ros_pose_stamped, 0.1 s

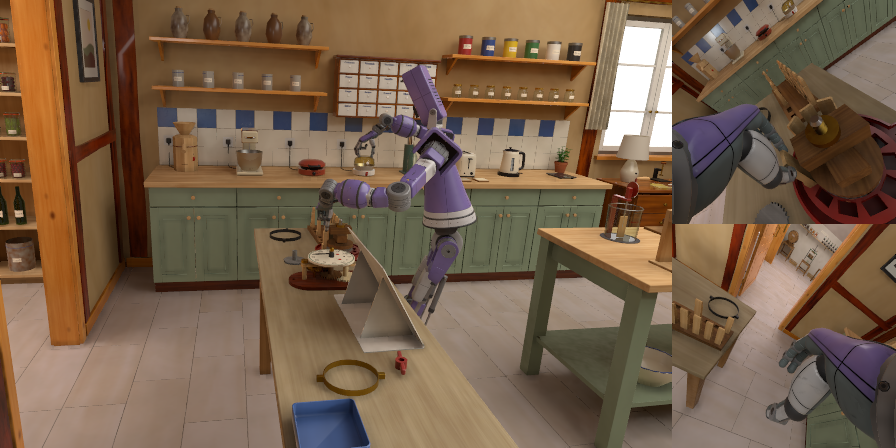R 372 -399 373, 0 0 -100, 97 26 0, 56, tips 15 11 125, 24 82 125, 6 82 125, -10 40 66. L 460 290 144, 1 -2 -100, -35 94 -2, 11, tips 15 -29 124, 15 -65 125, 7 -45 63, -10 -42 56. Base. Camera 100 2430 779, 14 -95 -27, -99 -16 5
right_pose: {position: {x: 0.3718, y: -0.3995, z: 0.3731}, orientation: {x: 0.608, y: 0.794, z: -0.001, w: 0.002}}
right_gripper: {position: 0.0560}
right_thumb: {thumb_x: 0.0148, thumb_y: 0.0110, thumb_z: 0.1245}
right_index: {index_x: 0.0239, index_y: 0.0821, index_z: 0.1250}
right_middle: {middle_x: 0.0062, middle_y: 0.0820, middle_z: 0.1249}
right_ring: {ring_x: -0.0099, ring_y: 0.0404, ring_z: 0.0660}
left_pose: {position: {x: 0.4600, y: 0.2904, z: 0.1439}, orientation: {x: -0.178, y: 0.984, z: -0.011, w: 0.004}}
left_gripper: {position: 0.0106}
left_thumb: {thumb_x: 0.0151, thumb_y: -0.0294, thumb_z: 0.1242}
left_index: {index_x: 0.0155, index_y: -0.0651, index_z: 0.1252}
left_middle: {middle_x: 0.0068, middle_y: -0.0449, middle_z: 0.0634}
left_ring: {ring_x: -0.0099, ring_y: -0.0423, ring_z: 0.0557}
base: {forward: 0.0000, left: 0.0000, turn_left: 0.000}

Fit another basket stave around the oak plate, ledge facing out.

right_gripper: {position: 0.0564}
right_thumb: {thumb_x: 0.0149, thumb_y: 0.0110, thumb_z: 0.1237}
right_ring: {ring_x: -0.0100, ring_y: 0.0405, ring_z: 0.0658}
left_pose: {position: {x: 0.4601, y: 0.2914, z: 0.1389}, orientation: {x: -0.178, y: 0.984, z: -0.010, w: 0.004}}
left_gripper: {position: 0.0000}
left_thumb: {thumb_x: 0.0159, thumb_y: -0.0432, thumb_z: 0.1205}
left_index: {index_x: 0.0174, index_y: -0.0514, index_z: 0.1212}
left_middle: {middle_x: 0.0068, middle_y: -0.0444, middle_z: 0.0637}
left_ring: {ring_x: -0.0099, ring_y: -0.0419, ring_z: 0.0563}
base: {forward: 0.0002, left: 0.0002, turn_left: 0.000}
